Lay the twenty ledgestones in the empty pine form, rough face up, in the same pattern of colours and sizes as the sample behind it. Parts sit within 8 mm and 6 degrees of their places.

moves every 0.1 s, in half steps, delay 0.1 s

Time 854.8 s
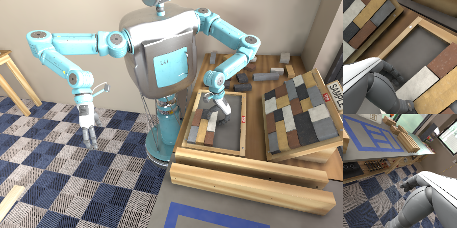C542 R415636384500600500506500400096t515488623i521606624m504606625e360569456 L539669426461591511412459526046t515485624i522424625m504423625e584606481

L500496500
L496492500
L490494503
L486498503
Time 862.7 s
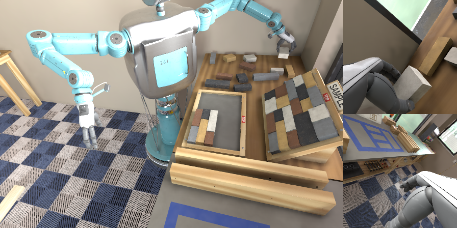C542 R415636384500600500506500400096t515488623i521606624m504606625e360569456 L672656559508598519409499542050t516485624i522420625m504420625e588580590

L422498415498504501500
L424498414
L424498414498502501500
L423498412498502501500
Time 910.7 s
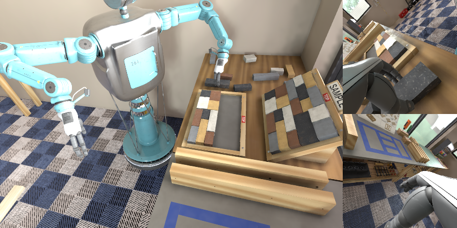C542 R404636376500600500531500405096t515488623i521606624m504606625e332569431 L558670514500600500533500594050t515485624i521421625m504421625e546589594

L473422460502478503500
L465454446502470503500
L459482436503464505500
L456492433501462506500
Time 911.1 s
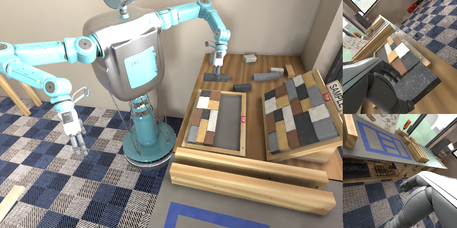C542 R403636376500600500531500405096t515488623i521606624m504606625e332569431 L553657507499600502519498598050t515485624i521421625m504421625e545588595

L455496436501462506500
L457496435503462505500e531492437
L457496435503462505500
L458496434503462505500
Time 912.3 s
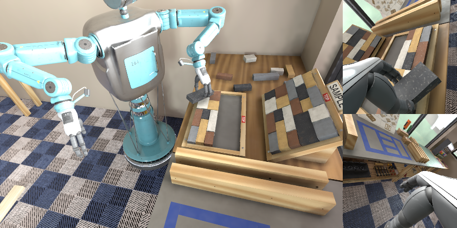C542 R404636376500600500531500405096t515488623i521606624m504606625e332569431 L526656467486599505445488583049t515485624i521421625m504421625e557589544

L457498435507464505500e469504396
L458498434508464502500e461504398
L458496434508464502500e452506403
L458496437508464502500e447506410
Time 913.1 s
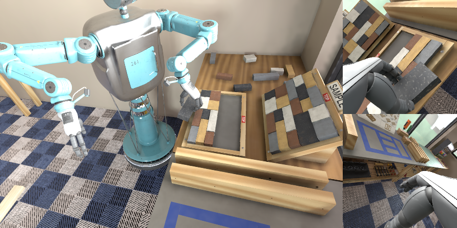C542 R404636376500600500531500405096t515488623i521606624m504606625e332569431 L507656439478597508411476539049t515485624i521421625m504421625e538592504

L484496475503486501500e470500471
hold
hold
hold
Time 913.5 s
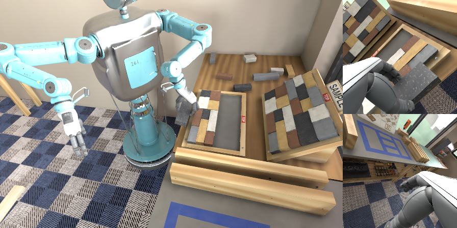C542 R403637376500600500531500405096t515488623i521606624m504606625e332569431 L503656433476597508407474528049t515485624i521421625m504421625e531593497

hold
B501500500
B508502500
B520505500
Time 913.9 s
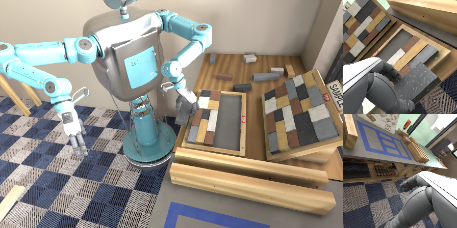C542 R404636376500600500531500405096t515488623i521606624m504606625e332569431 L503656433476597508407475528049t515485624i521421625m504421625e532593497

B534508501
B546510501
B554512501
B557513501
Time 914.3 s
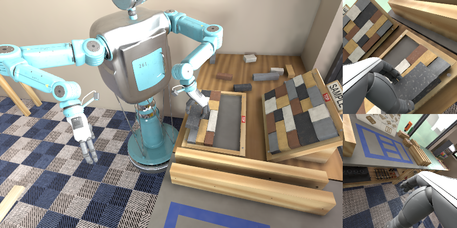C542 R418636367500600500532500405096t515488623i521606624m504606625e344569424 L517656424476597508407475528049t515485624i521421625m504421625e543593490

B556514502
L500496500 B552513501
B544510501
B532507501
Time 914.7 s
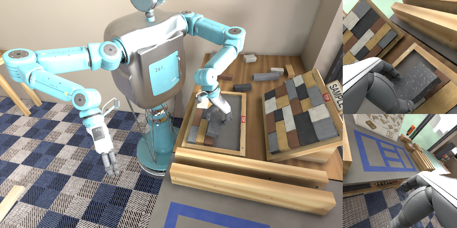C542 R439636353500600500532500405096t515488623i521606624m504606625e365569410 L539656411476597508407475528049t515485624i521421625m504421625e564593476

B518504501
hold
hold
hold
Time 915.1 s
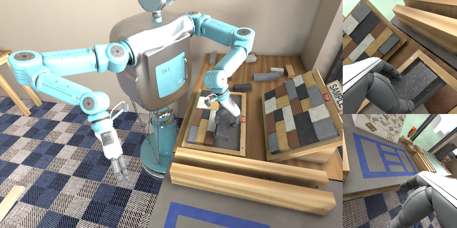C542 R445636349500600500532500405096t515488623i521606624m504606625e374569404 L544656407476597508407475527049t515485624i521421625m504421625e573593471

hold
hold
hold
hold
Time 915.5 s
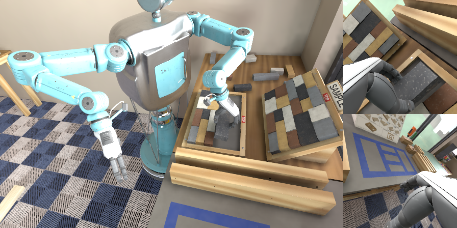C542 R445636350500600500532500405096t515488623i521606624m504606625e373569404 L544656407476597508407475528049t515485624i521421625m504421625e572593471

L503510496498502501500
L505522493i500519496m499512497
L504532495499502503500
L501534497
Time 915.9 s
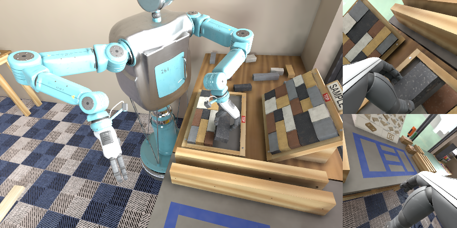C542 R445636350500600500532500405096t515488623i521606624m504606625e373569404 L545660406475597507408474529049t515485624i521421625m504421625e572595471

L497532499
L495524498
L495516496
L495512496
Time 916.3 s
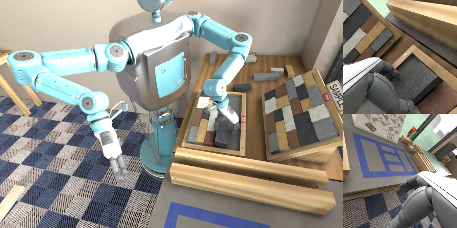C542 R445636350500600500532500405096t515488623i521606624m504606625e373569404 L544666406475596507408474529049t515485624i521421625m503421625e571599471

L496508497
L497502499
L500498500
hold
hold
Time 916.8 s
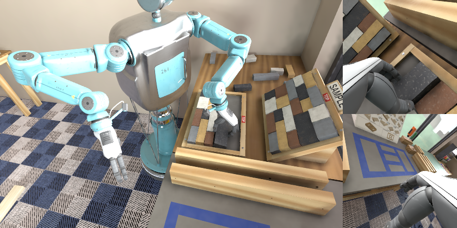C542 R445636350500600500532500405096t515488623i521606624m504606625e373569404 L543668405475596507408474529050t515485624i521421625m503421625e570600471

L500500500t500485498i500510499m500506499
Lt500499500i500500501m500501500
Lt500501500i500499500m500499500
Lt500501500i500498500m500498500
Lt500501500i500498500m500497500
Lt500504500i500496500m500495500
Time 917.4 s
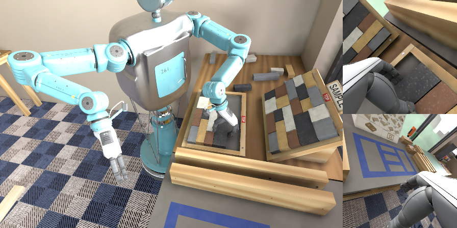C542 R445636350500600500532500405096t515488623i521606624m504606625e373569404 L543668405475596507408474529054t515488624i521419626m503419625e570600471

Lt500506500i500494500m501494500
Li500496500m501496500
hold
Lt500501500
hold
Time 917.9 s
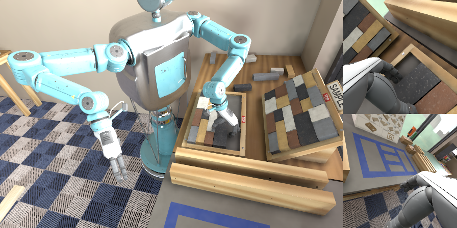C542 R445636350500600500532500405096t515488623i521606624m504606625e373569404 L543668405475596507408474529065t515493624i521414626m504413625e570600471

L498498501
L495496503t500499500
L490496503
L490500503
L491500500
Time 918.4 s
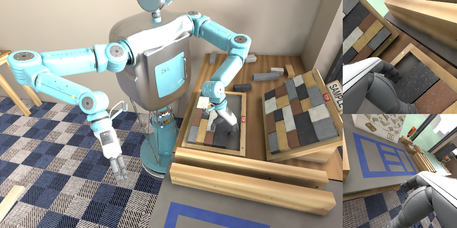C542 R445636350500600500532500405096t515488623i521606624m504606625e373569404 L542668406475596507408474529065t515493624i521414626m504413625e570600471

L494500501
hold
Lm500501500
hold
Li500502500m500502500
L500496500t500498500i500499500m500501500
L502476499t500496500i500502500m500502500
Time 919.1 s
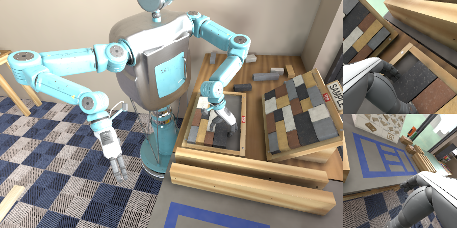C542 R445636350500600500532500405096t515488623i521606624m504606625e373569404 L541668406475596507408474529066t515493624i521412626m504412625e569600470

L509454504500502500500t501487499i500508500m500505499e515468506
L531450531496512497500t501477497i500516499m500509499e547462535
L553462562492526498500t501474495i500518498m500511498e578468573
L566480580490534499500t499510501i500496500m500499501e584480597
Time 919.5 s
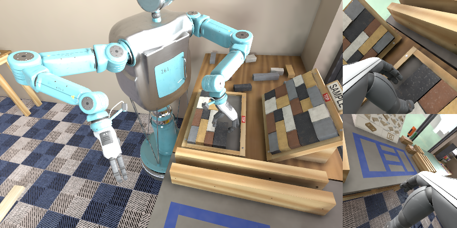C542 R445637350500600500532500405096t515488623i521606624m504606625e373569404 L544660408476597507409475533046t516480624i521420625m504417625e574595473

L565492587492536498500e578486610
L560498590491536496500e568488618
L554500591491538496500e558490623
L550502593492538498500e544494631
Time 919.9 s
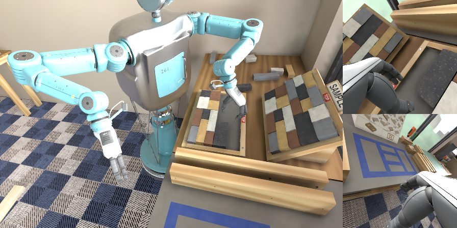C542 R445636350500600500532500405096t515488623i521606624m504606625e373569404 L556658423479598506418479553053t515486625i521418625m504417625e590592496

L548500594494538497500e531494636
L544500595494536497500e518490639
L539500595494536497500e506490641
L535500595494538497500e491490643
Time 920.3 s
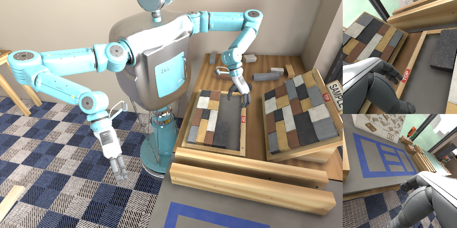C542 R445636350500600500532500405096t515488623i521606624m504606625e373569404 L567658445483599504438486577058t515490625i521417625m504417626e597590524

L532500597493538495500
L526500600493536495500
L522500600495536496500
L517500600495538496500
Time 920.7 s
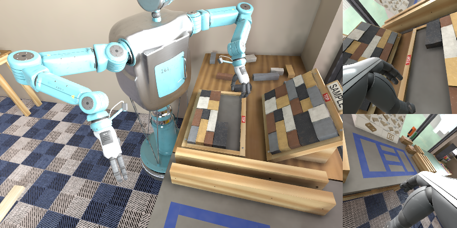C542 R445636350500600500532500405096t515488623i521606624m504606625e373569404 L573658463487599503458492590058t515490625i521417625m504417626e593589554

L514502602495538496500
L509500603497538495500
L506502604497540495500e410504592
L502502606497540495500e407506580
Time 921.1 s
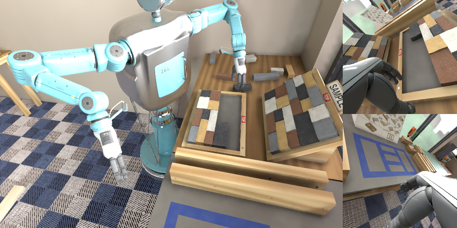C542 R445636350500600500532500405096t515488623i521606624m504606625e373569404 L577658484491600502483497598058t515490625i521417625m504417626e577589579

L498502607497540495500e406504569
L492504608499540494500e411498554
L487508608499540494500e413502545
L484512606500538496500e420506533
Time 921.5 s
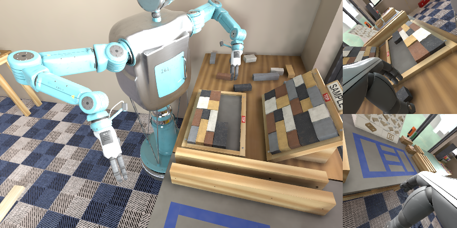C542 R445636350500600500532500405096t515488623i521606624m504606625e373569404 L577658509496600500514500599058t515490625i521417625m504417626e557589595

L482514599500536496500
L483512581501528497500
L485506559502522499500
L493502532502512499500
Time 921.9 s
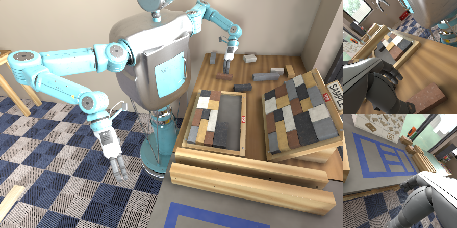C542 R445636350500600500532500405096t515488623i521606624m504606625e373569404 L573660529500600499537501593058t515490625i521417625m504417626e541590601

hold
hold
hold
L500528500503506501500t500494500i500505500m500505500
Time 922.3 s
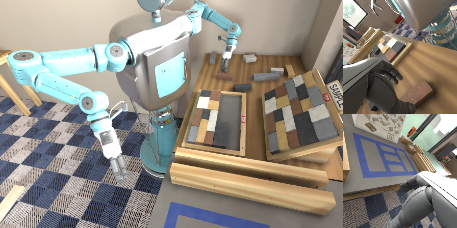C542 R445636350500600500532500405096t515488623i521606624m504606625e373569404 L572661533500600499542501591058t515490625i521417625m504417626e539589601

L502552499504510500500
L502552499t500494500i500505500m500506500
L500536500t500496500i500505500m500506500
L500524500t500496500i500505500m500506500e509512495
